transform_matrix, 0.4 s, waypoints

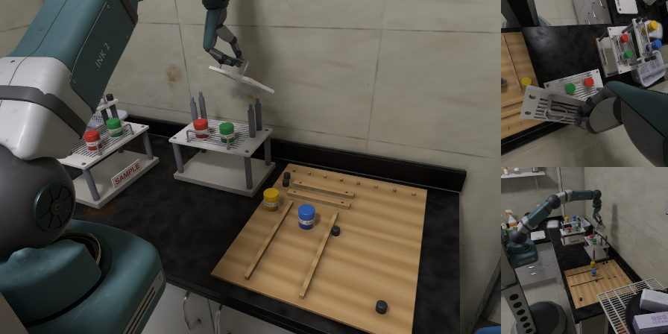R 723 -38 350, 28 -57 -77, -20 76 -63, 0, tips 15 40 124, 24 49 125, 7 48 126. Base. Camera -147 -313 601, 81 24 -53, 25 -97 -6
matrix: -0.941 -0.196 0.275 0.723 -0.324 0.755 -0.570 -0.038 -0.096 -0.625 -0.774 0.350; gripper: 0.000; thumb: 0.015 0.040 0.124; index: 0.024 0.049 0.125; middle: 0.007 0.048 0.126
base: 0.000 0.000 0.000

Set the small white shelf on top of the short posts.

matrix: -0.735 -0.462 0.496 0.757 -0.672 0.593 -0.443 0.001 -0.090 -0.659 -0.747 0.354; thumb: 0.016 0.045 0.122; index: 0.023 0.045 0.124; middle: 0.006 0.047 0.124
base: 0.000 0.000 -0.001
